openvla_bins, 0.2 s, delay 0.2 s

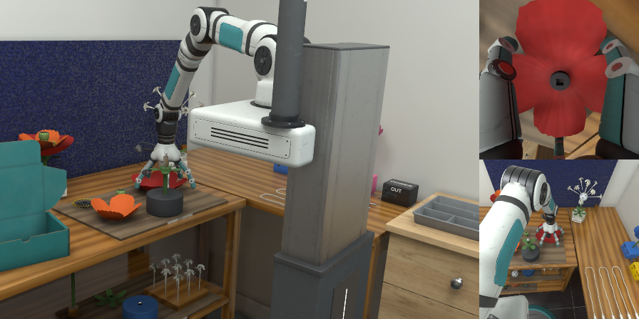R -260 85 1910, -6 96 26, 88 -7 47, 158, tips 0 -100 141, 95 -31 141, 59 81 140, -59 81 141, -95 -31 141. Camera 641, 6 -96 -26

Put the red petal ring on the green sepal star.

128 128 128 128 128 128 255 128 134 131 124 129 130 125 125 131 131 125 130 134 129 132
